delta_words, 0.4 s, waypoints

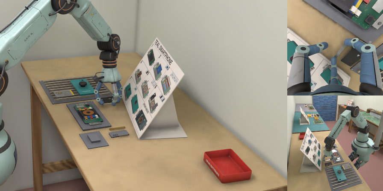R -75 879 1814, 9 98 -17, -40 19 90, 54, tips 0 -29 144, 35 15 146, -35 15 146. Base. Camera 907, 3 42 91, 100 -7 0

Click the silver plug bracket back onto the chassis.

R left 42 up 23 near 27 close 15t500500500i487497497m513497497
